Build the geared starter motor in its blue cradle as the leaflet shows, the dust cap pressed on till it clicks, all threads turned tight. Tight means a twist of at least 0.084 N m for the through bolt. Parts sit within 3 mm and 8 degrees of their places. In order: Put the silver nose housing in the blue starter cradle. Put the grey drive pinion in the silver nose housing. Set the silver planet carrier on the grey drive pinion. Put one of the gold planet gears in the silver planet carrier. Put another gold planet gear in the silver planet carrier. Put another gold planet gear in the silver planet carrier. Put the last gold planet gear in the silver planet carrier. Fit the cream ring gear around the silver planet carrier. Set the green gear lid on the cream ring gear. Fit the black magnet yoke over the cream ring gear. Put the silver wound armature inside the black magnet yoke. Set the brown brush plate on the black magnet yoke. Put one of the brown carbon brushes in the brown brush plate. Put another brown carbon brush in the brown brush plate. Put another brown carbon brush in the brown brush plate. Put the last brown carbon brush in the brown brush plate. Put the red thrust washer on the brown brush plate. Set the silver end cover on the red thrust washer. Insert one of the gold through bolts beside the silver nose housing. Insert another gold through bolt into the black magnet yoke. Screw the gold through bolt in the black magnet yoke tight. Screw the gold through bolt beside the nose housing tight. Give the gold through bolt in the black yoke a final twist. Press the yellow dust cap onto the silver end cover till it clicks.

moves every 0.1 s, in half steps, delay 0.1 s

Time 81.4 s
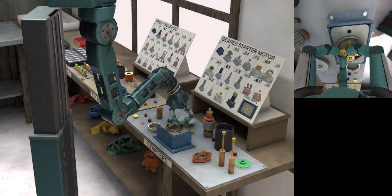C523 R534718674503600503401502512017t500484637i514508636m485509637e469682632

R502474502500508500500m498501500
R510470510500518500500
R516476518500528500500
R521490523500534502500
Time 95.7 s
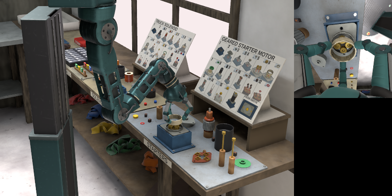C523 R530709672500600500401500511062t500462646i534519647m465520649e470682633

hold
R500508498500502502500
R500514498500502504500
R500516498
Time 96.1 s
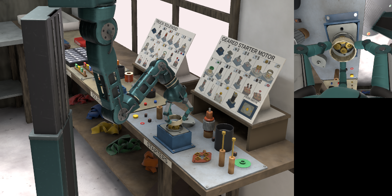C523 R530710672500600500401500512062t500462646i534519647m465520649e470682633

R500516500
R500516500
R500516500502500500500
R500516500
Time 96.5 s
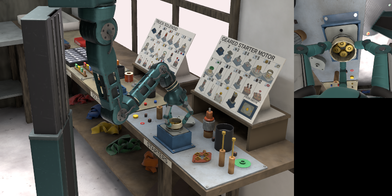C523 R530714672499600500401499512062t500462646i534519647m465520649e469682632

R500516500
R500510500
hold
hold
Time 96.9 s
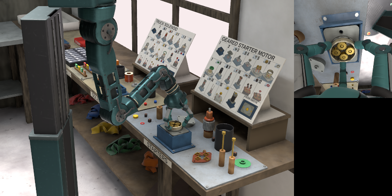C523 R530717672499600501401499512062t500462646i534519647m465520649e468682632

R500500500t500504499i494497498m507496498
Rt500500499i499500500m501500500
R500498500t500499502i501500502m499500502
R500496500t500499503i501501503m499501503
R500488500t500498504i501501504m499501503
R500478500t500498504i502501503m498501501
R500470500t500496503i503502502m498501501
